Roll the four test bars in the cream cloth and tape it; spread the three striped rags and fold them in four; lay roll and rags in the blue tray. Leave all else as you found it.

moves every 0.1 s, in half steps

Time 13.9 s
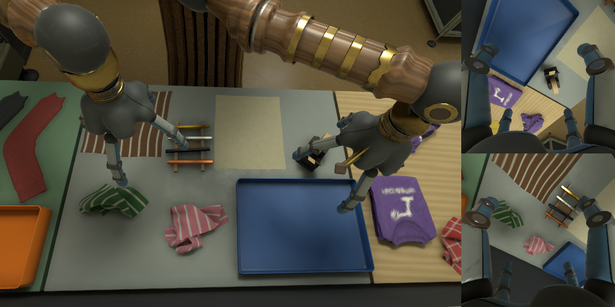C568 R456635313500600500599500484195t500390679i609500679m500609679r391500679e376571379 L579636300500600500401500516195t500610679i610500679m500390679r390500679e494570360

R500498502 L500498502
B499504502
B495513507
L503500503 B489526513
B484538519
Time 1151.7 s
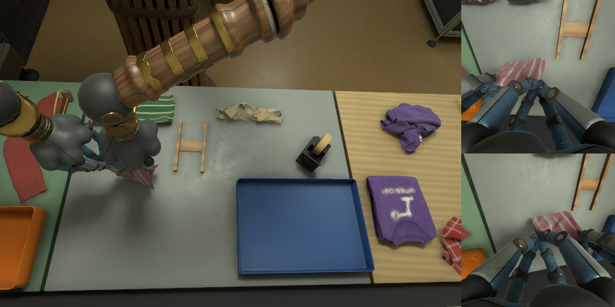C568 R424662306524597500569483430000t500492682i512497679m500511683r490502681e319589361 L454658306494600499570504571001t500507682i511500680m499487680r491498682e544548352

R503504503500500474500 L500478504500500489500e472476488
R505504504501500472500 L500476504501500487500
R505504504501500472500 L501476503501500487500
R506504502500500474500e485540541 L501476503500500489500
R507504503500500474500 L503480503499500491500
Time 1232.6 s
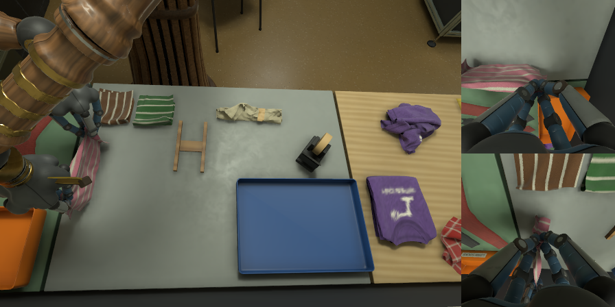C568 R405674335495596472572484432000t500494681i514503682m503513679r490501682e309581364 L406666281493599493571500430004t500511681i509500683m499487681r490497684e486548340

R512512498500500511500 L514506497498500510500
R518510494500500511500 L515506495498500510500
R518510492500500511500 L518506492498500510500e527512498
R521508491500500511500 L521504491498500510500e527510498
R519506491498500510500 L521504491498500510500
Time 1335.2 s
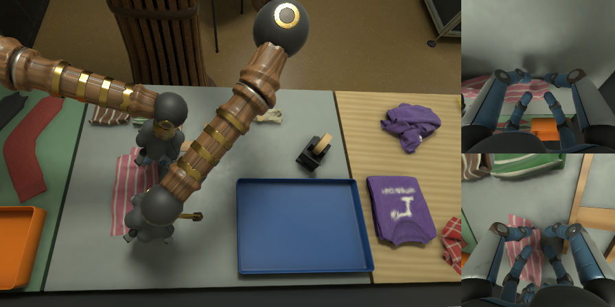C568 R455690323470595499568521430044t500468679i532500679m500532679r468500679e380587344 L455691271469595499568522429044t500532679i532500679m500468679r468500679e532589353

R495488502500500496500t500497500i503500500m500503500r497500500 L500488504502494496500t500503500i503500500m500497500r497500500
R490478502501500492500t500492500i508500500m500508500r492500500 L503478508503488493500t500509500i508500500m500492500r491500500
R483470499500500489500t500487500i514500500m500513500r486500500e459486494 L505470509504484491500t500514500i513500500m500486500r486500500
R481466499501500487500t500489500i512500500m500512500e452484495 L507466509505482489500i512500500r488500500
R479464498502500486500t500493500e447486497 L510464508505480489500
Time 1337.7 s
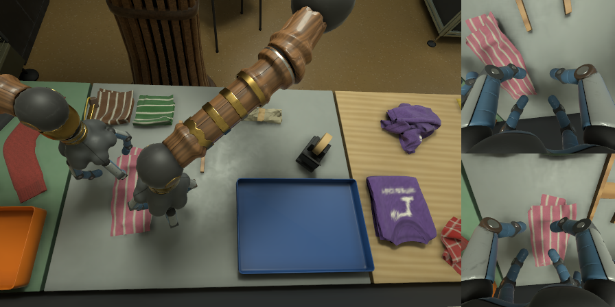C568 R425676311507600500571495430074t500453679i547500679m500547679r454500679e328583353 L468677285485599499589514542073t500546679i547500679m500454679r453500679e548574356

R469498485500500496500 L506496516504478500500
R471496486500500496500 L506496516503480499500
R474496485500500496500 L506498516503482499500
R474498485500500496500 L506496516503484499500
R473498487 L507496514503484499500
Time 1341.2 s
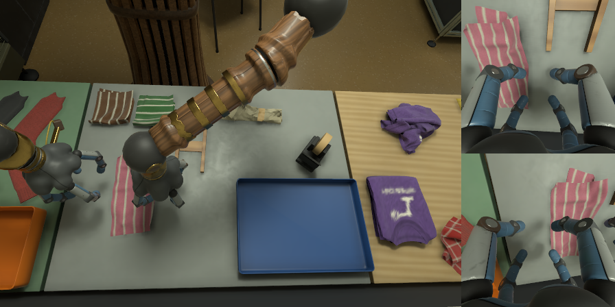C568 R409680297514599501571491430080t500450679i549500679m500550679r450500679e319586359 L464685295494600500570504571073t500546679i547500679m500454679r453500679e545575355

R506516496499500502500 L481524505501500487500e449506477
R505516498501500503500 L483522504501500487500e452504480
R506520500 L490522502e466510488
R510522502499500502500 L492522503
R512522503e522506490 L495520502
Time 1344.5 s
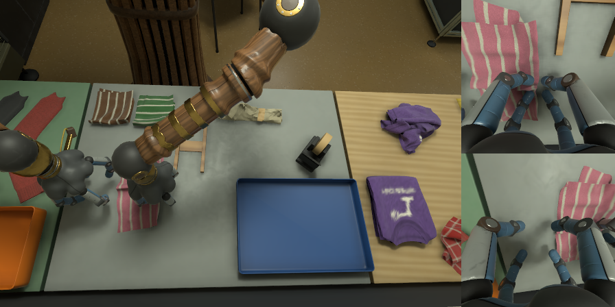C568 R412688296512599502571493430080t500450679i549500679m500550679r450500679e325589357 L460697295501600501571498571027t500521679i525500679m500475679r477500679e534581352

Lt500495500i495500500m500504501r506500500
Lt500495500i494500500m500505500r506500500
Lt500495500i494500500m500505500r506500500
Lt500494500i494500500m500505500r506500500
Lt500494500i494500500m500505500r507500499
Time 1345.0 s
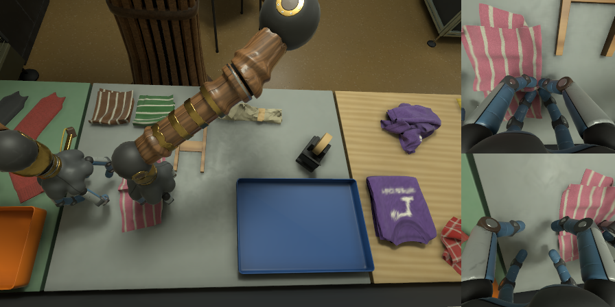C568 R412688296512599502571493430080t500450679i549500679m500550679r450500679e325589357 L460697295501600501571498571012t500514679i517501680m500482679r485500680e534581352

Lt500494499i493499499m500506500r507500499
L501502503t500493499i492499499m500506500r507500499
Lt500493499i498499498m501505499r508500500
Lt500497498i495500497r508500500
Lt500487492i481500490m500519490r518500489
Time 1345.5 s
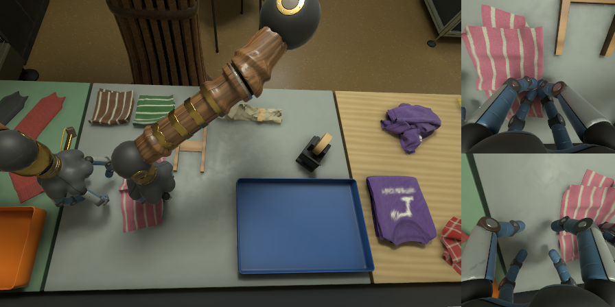C568 R412688296512599502571493430080t500450679i549500679m500550679r450500679e325589357 L460696295502600501571498571006t500509681i514500680m500484681r490499682e534580352

Lt500478486i469500481m500531480r530501477
Lt500473481i462499473m500538472r538501468
L497504503t500473482r538501469
Lr538501470
L497504503
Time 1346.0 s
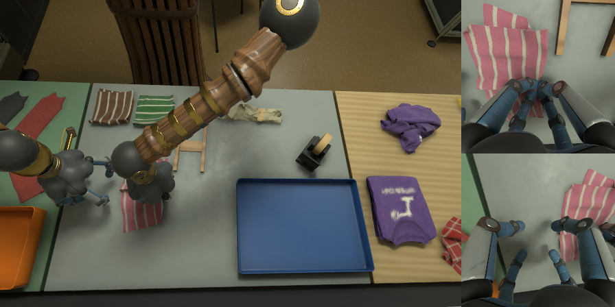C568 R412688296512599502571493430080t500450679i549500679m500550679r450500679e325589357 L460696295502600501571498571002t500508679i511501679m499487680r490499681e534581351

L495504502
L493504501
hold
L494504504
L494504504
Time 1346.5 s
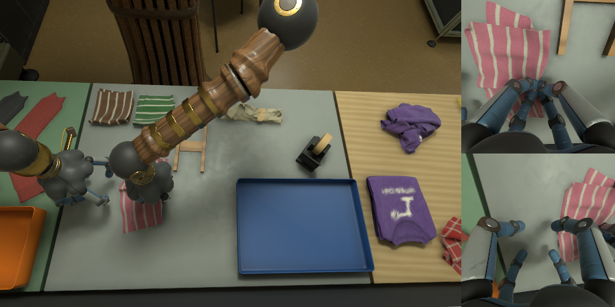C568 R412688296512599502571493430080t500450679i549500679m500550679r450500679e325589357 L459697295502600501570498571002t500508679i511500679m499486680r490498681e533581351

L494504504
L495504502
L492504503
L492504503
hold
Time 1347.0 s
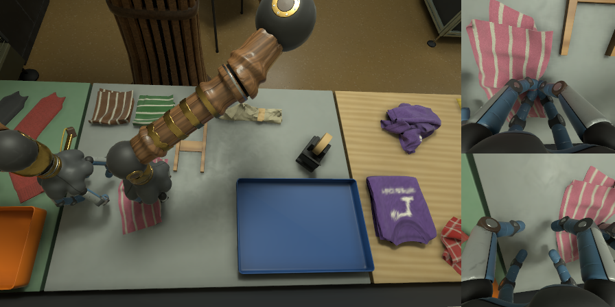C568 R412688296512599502571493430080t500450679i549500679m500550679r450500679e325589357 L458697295502600501570498571002t500508679i511500679m499486680r490498681e532581351

L495504502
L495504502
L492504503
hold
L495504502
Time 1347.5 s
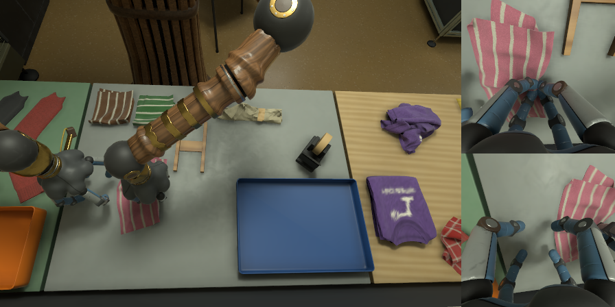C568 R412688296512599502571493430080t500450679i549500679m500550679r450500679e325589357 L457697295502600501571498571002t500508679i511500679m499486680r490498681e532581351

L495504502
L495504502
L495504502
L495504502
L495504502
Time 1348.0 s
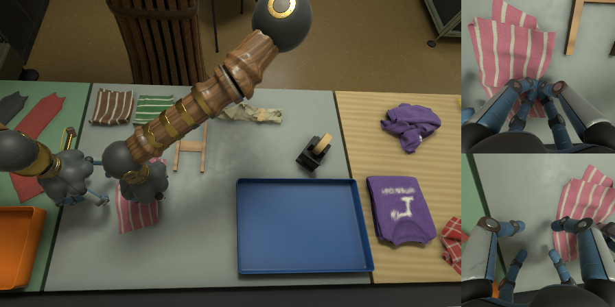C568 R412688296512599502571493430080t500450679i549500679m500550679r450500679e325589357 L456697295502600501571498571002t500508679i511500679m499486680r490498681e531581350

L495504502
L495504502
L495504502
L495504502
hold
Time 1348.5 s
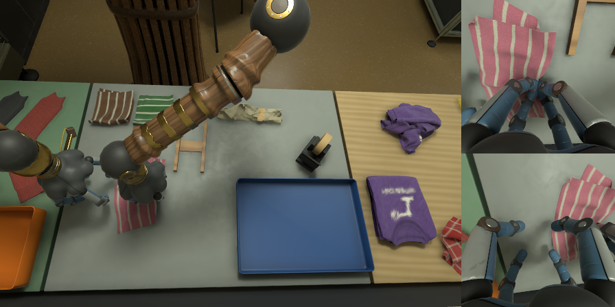C568 R412688296512599502571493430080t500450679i549500679m500550679r450500679e325589357 L455697295502600501571498571002t500508679i511500679m499486680r490498681e530582350

hold
hold
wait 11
L501500503499500508500e507504503
R504498502499500502500 L501498503499500517500
R507498503 L506494502499500523500
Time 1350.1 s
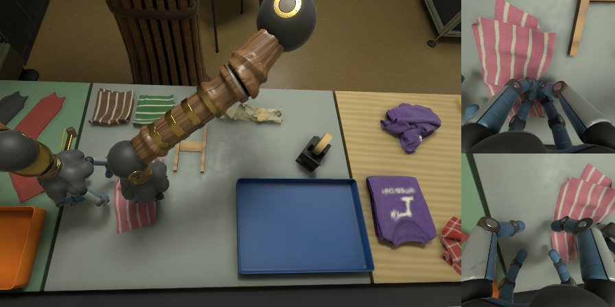C568 R412688296511599501571493430080t500450679i549500679m500550679r450500679e325589356 L454696295496600501570502571001t500507679i511500679m499486680r491498681e533582352

R510498502 L506492500499500528500
R512498503501500503500 L506490500498500530500
R512498503 L506490502498500532500
R514498502498500504500 L506492502498500530500e543534537
R516500502498500506500 L504494502499498528500e533534535
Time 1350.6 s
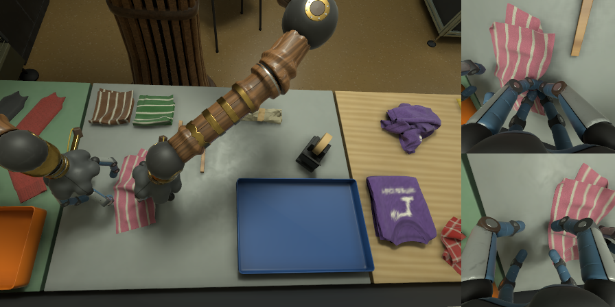C568 R416688296508600501571495430080t500450679i549500679m500550679r450500679e328588355 L455694295468595500567523571001t500507679i511500679m499486680r491498681e548589361

R523502503500500506500 L504496502499500528500
R525502502501500507500 L504496502499500528500
R525504502500500506500 L504496502500500526500
R523504503500500506500 L504498502499500523500
R516506502 L502498501499500517500
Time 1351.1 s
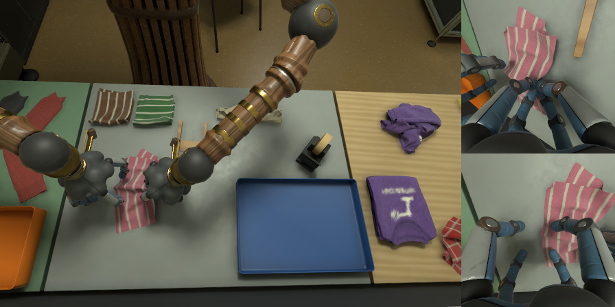C568 R422690296502600502571500430080t500450679i549500679m500550679r450500679e337588351 L455693295447585499560538571001t500507679i511500679m499486680r491498681e555600372

R512508503498500504500
R510510502498500504500
R510512502500500504500
R507510503500500504500
R506506502
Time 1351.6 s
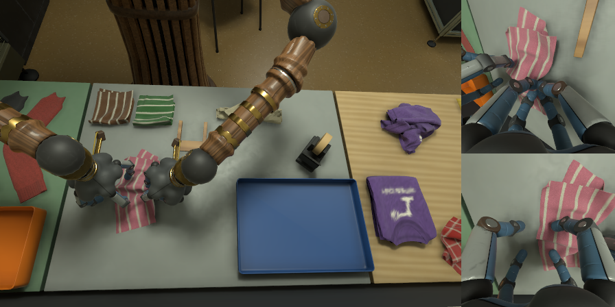C568 R425693296499600502571502430080t500450679i549500679m500550679r450500679e342589350 L455693295445584500559539571001t500507679i511500679m499486680r491498681e556602373

R501502503
hold
hold
hold
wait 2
R499504502
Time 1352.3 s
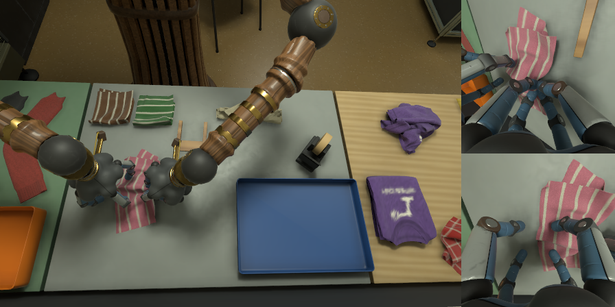C568 R425693296499600502571502430080t500450679i549500679m500550679r450500679e343589350 L455693295445584500559539571001t500507679i511500679m499486680r491498681e556602373

R500508500497500501500e510500498
R499510502e510500498
R499510502497500501500
R499508502498500499500
R499506502
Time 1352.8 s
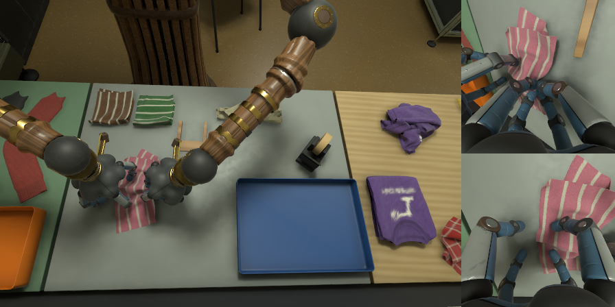C568 R425696296498600500571501430080t500450679i549500679m500550679r450500679e344590350 L455693295445584500559539571001t500507679i511500679m499486680r491498681e556602373

R497504501
R499504502
hold
hold
R497502501 L499498502
Ri501500500
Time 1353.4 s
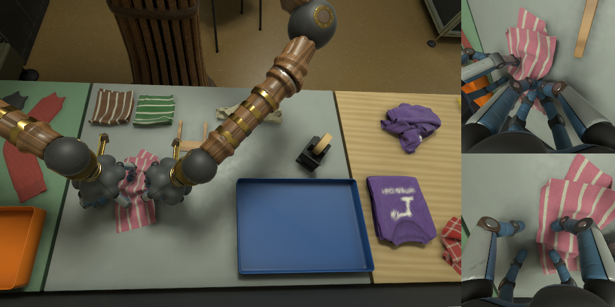C568 R425697296499600500571501430079t500450679i549500679m500549679r450500679e343590350 L455693295445584500559539571001t500507679i511500679m499486680r491498681e556602373

hold
Rm500501500
R498502504499500502500t500503500i498500500m500498500r503500500
R498502504500500504500t500505500i496500500m500495500r506500500
R499500502499500508500t500505500
R501500503500500506500t500505500i496500501m500496501r506500500
R503502503t500505500i496500501m500496501r506500500
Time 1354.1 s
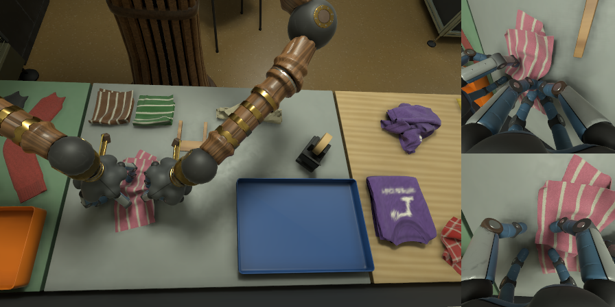C568 R425697296496600499571503430069t500456679i546499678m500544679r456500679e345590349 L455693295445584500559539571001t500507679i511500679m499486680r491498681e556602373

R503502503t500505500i496501500m500496500r506500500
Rt500505500i495501500m500495500r506500500
R503502503t500505500i495501500m500495500r506500500
R503502503t500505500m500496500r506500499
R503502503500500500500t500505500i496500500m500496500r506500499
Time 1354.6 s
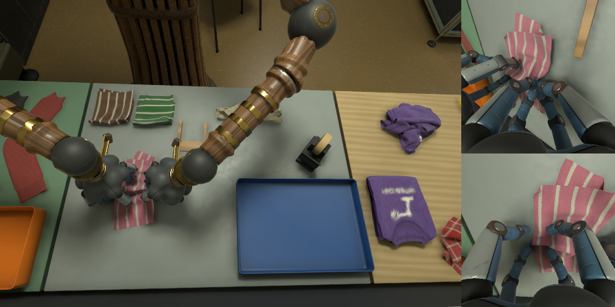C568 R426697296496600500571503430053t500464679i538500678m500537678r465500679e347590349 L455693295445584500559539571001t500507679i511500679m499486680r491498681e556602373

R501502503t500505500i496500501m500496501r505500500
R501502503t500505500r504500500
R503502503t500505500i496500500m500496500r504500500
R503502503t500505500i495501500m500495500r505500500
R503502503500500500500t500505500m501495500r505500500
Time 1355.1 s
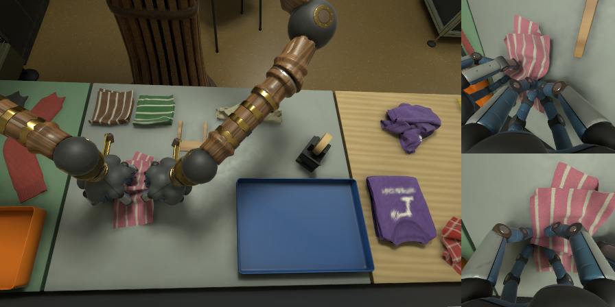C568 R427697296496600500571503430039t500472679i532499678m499531678r472500679e347590349 L455693295445584500559539571001t500507679i511500679m499486680r491498681e556602373

R501502503t500505500i496501500r505500500
R501502503t500505500i496500501m501496501r505500500
R504502502t500505500m500496501r505500500
Rt500505500i496500501m500496501r505500500
R503502503500500500500t500505500i495501500m500495500r505500500
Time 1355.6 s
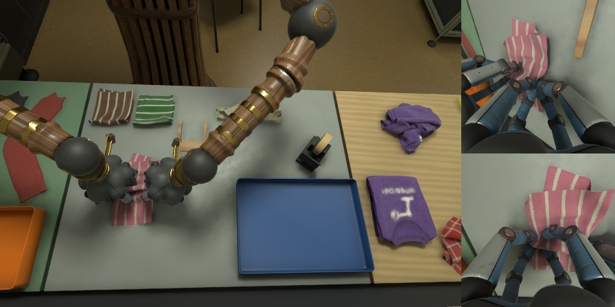C568 R429697295496600499571502430023t500480679i525499679m500523679r479500679e348590349 L455693295445584500559539571001t500507679i511500679m498486680r491498681e556602373

R503502503t500505500i495501500m500495500r506500500
R503502503t500505500i495501500m500495500r506500500
R503502503t500505500i495501500m500495500r506500500
R503502503501500498500t500505500i495501500m501495500r506500500
R503502503t500506499i495501500m501495500r507500499
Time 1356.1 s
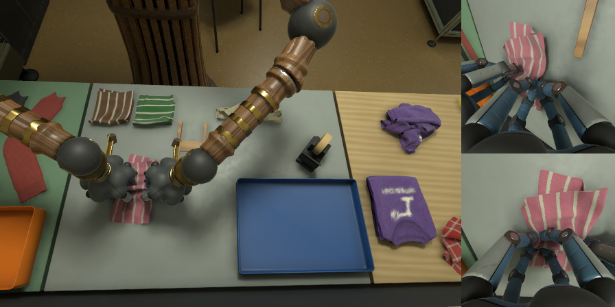C568 R430697295497600499571502430012t500486680i519499679m499518679r485500680e348591349 L455693295445584500559539571001t500507679i511500679m498486680r491498681e556602373

R503504503t500507499i495501500m501494500
R505504504t500503498i494500499m500493499r503500498
R504506506i493500499m500498499
R504506506i492500498
R504506506t500505498i496501498m501495498r506500497
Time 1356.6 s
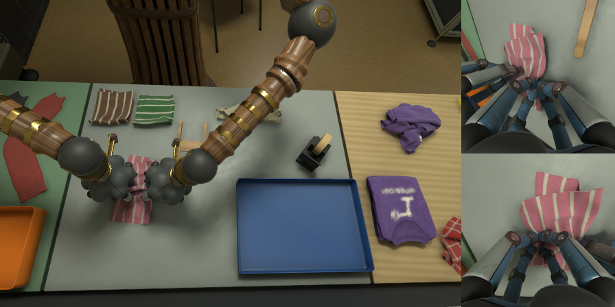C568 R431696295497600499571502430010t500485681i514499680m499515680r485500681e349591349 L455693295445584500559539571001t500507679i511500679m498486680r491498681e555602373

R503506503t500514493i485501491m501482491r519500490
Rt500523486i473501481m501470481r531500480
Rt500528481i465500473m501463473r538500472
hold
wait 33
R498500504500500496500 L499496502499500497500
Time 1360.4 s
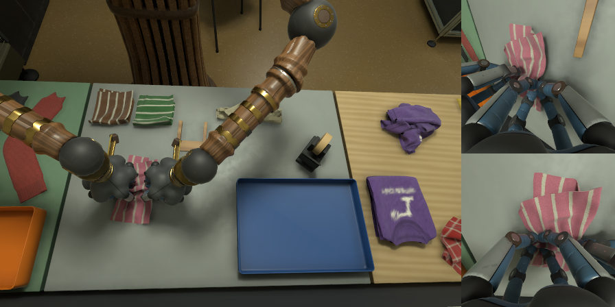C568 R431697295497600499571502430007t500487680i513500679m499514679r487499680e350591348 L455693295445584500559539571001t500507679i511500679m498486680r491498681e556602373

R498496504500500494500 L498494504500500496500
R497492503501500492500e488498502 L497492503500500494500
R497486503499500491500 L497490503500500494500
R496480500500500489500 L498486504499500491500e492478482
R497478501500500489500 L498484504499500491500e493474480
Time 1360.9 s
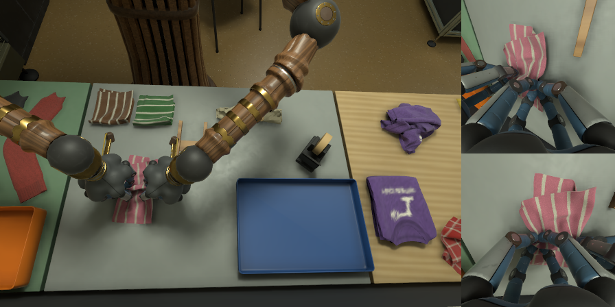C568 R431694295505600500571496430007t500487680i513500679m499514679r487500680e344590350 L455691295450587499561536571001t500507679i511500679m498486680r491498681e556598371

R497478501500500489500 L498484504501500492500
R496478500500500489500 L499486502501500492500
R497476501500500489500i466500475 L497482501499500491500
R495474502500500489500 L497478503499500491500
R497472503501500487500 L498474504499500491500
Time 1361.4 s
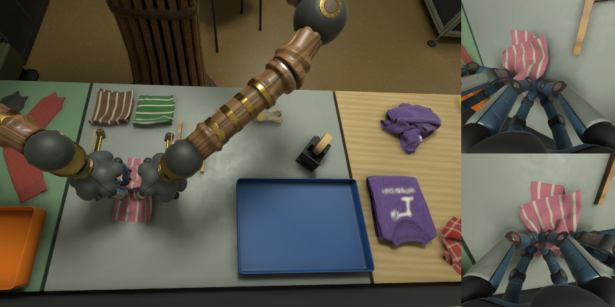C568 R431688295515599500571489430007t500487680i513500679m499514679r487500680e337590352 L455687295457590499563531571001t500507679i511500679m498486680r491498681e555591367

R497470503501500487500 L498472504500500489500
R497470503500500489500 L497472503500500489500
R495472502499500491500 L497474503501500492500e487472479
R497478501499500491500e488496504 L499478502500500494500
R499482502500500494500 L499482502500500496500
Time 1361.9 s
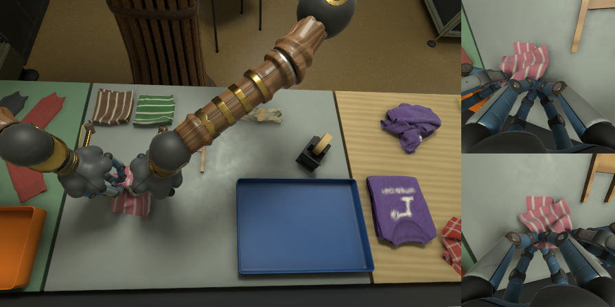C568 R431681295524597499569482430007t500487680i513500679m499514679r487500680e330590355 L455681295465594499566525571001t500507679i511500679m498486680r491498681e554583363

L499490502
L499496502
R499498502
hold
hold
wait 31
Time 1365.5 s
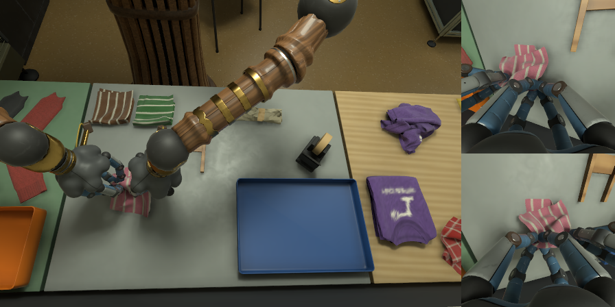C568 R431679295525597500569482430007t500487680i513500679m499514680r487500680e329589355 L455679295465594499566525571001t500507679i511500679m498486680r491498681e554582363

R499486502 L499486502
R499472502501500498500 L501472503501500498500
R499460502 L501460503
R500454504499500497500 L500452504499500497500
R501446503500500496500 L501446503500500496500e498464488
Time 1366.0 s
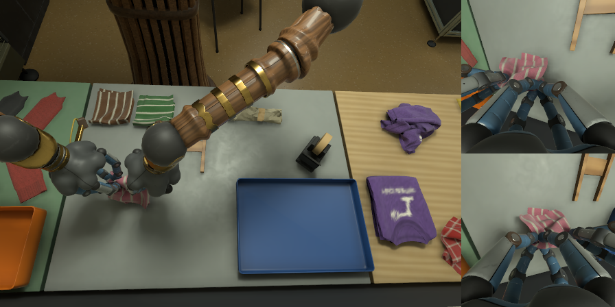C568 R431673295526597500569481430007t500487680i513500679m499514680r487500680e327587355 L455673295466594500566524571001t500507679i511500679m498486680r491498681e556578362

R501442503e493474495 L501442503e496462488
R500440500502500496500e494472493 L500440500501502498500e498466490
R502440501e496476494 L501442503499502497500
R501446503499500497500e495480496 L501446503500500496500
R501450503499500497500e497482497 L501452503
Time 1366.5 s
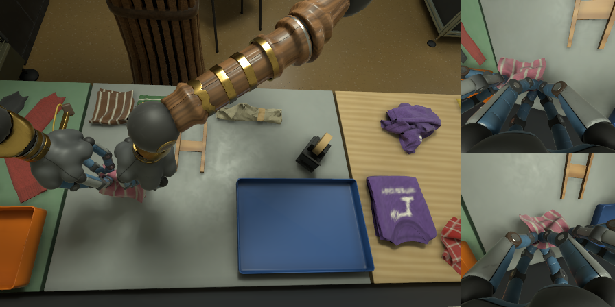C568 R431657295529596499568479430007t500487680i513500679m499514680r487500680e324579354 L456657295470595499567522571001t500507679i511500679m498486680r491498681e557567361

R499460502e499486497 L499460502
R499472502501500498500e502490496 L501470503501500498500
R499484502 L501484503
hold
hold
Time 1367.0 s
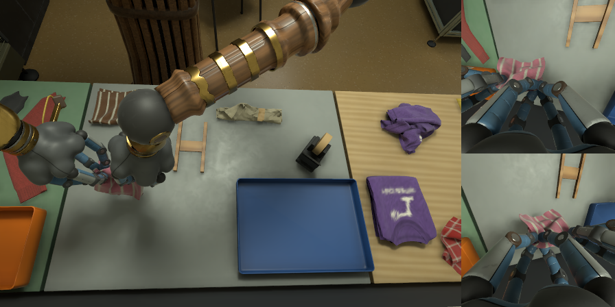C568 R431650295530595500568478430007t500487680i513500679m499514680r487500680e323577354 L456650296471596499567521571001t500507679i511500679m498486680r491498681e557563360

hold
hold
hold
hold
hold
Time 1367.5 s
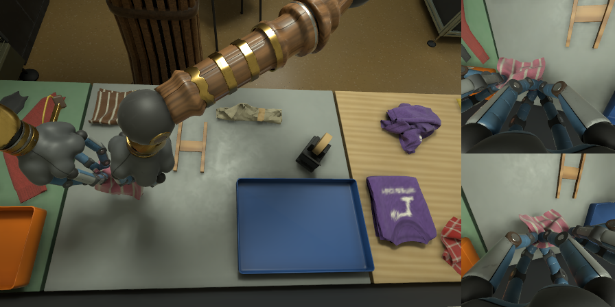C568 R431650295530595500568478430007t500487680i513500679m499514680r487500680e323577354 L456651296471596499567521571001t500507679i511500679m498486680r491498681e557563360

hold
hold
hold
hold
hold
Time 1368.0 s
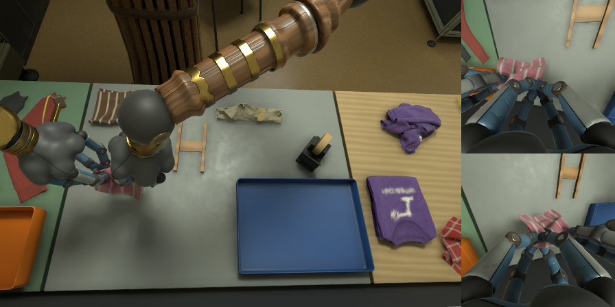C568 R431650295530595500568478430007t500487680i513500679m499514680r487500680e323577354 L456651296471596500567521571001t500507679i511500679m498486680r491498681e557563360

hold
hold
hold
B501505500
B503514500
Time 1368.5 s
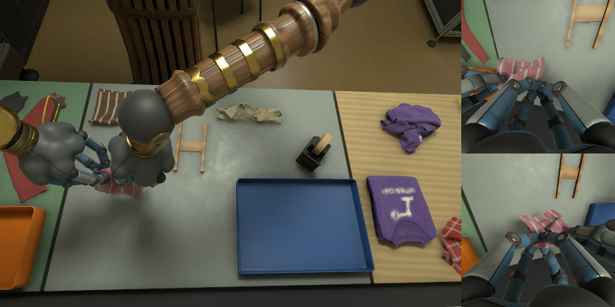C568 R432650295531595500568478430007t500487680i513500679m499514680r487500680e324577353 L457650296471596499567521571001t500507679i511500679m498486680r491498681e558563360

B504525500
B506534500
B507541500
B508548500
B509554500
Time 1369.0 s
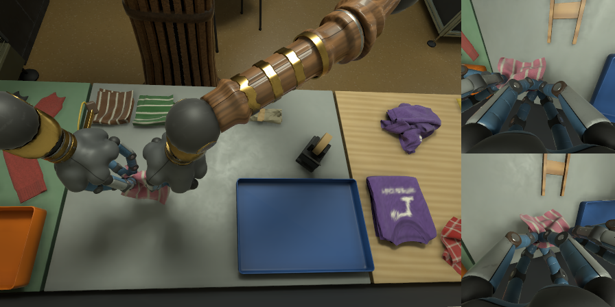C568 R448650292530595500568478430007t500487680i513500679m499514680r487500680e343577350 L474651293471596499567521571001t500507679i511500679m498486680r491498681e577563357

B511558500
B511561500
B511563500
B511564500
B511564500
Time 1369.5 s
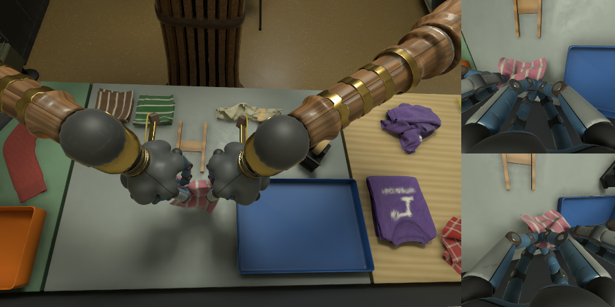C568 R485650286530595500568478430007t500487680i513500679m499514680r487500680e376577345 L510651287471596500567521571001t500507679i511500679m498486680r491498681e611563351

L499498502 B511562500
B510558500
B509553500
B508547500
B507540500
